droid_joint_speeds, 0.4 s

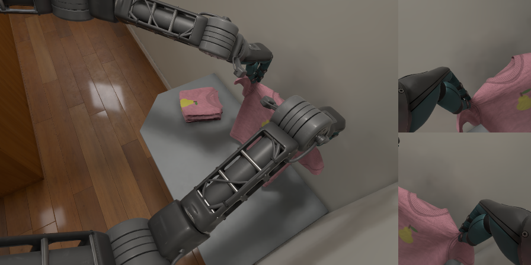R joints 38 13 -10 78 11 -65 7, 734 -263 334, 20 0 -98, 98 1 20, 0, tips 15 36 125, 21 50 126, 6 52 126, -13 47 121. L joints 74 3 -84 56 30 -59 67, 736 -37 333, 21 0 -98, -98 0 -21, 0, tips 14 -37 125, 21 -49 125, 4 -48 124, -12 -47 122. Torso joints 548. Base. Camera 332 -381 816, 28 45 -85, 87 -49 2

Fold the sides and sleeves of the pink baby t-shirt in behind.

[-0.07, -0.01, 0.00, -0.05, -0.07, 0.35, 0.01, 1.00, 0.000, 0.000, 0.000, 0.000, 0.000, 0.000, 0.000, 0.000, 0.000, 0.000, 0.000, 0.000, -0.05, -0.03, -0.06, -0.08, -0.30, 0.15, 0.21, 1.00, 0.000, 0.000, 0.000, 0.000, 0.000, 0.000, 0.000, 0.000, 0.000, 0.000, 0.000, 0.000, 0.000, 0.000, 0.000, 0.000]
